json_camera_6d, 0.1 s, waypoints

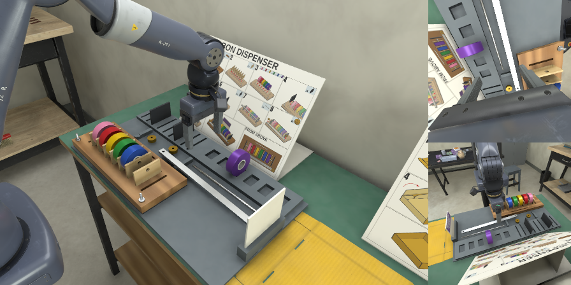R -27 -17 825, -2 79 61, -72 41 -56, 86. Base. Camera 637, 1 -79 -61
{"arm": {"position": [-0.027, -0.017, 0.825], "rotation": [0.695, 0.451, -0.560, -0.719, 0.414, -0.559], "gripper": 0.086}, "base": [0.000, 0.000, 0.000]}

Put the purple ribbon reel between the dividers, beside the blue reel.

{"arm": {"position": [0.045, 0.000, 0.839], "rotation": [0.694, 0.443, -0.567, -0.720, 0.416, -0.555], "gripper": 0.086}, "base": [0.000, 0.000, 0.000]}
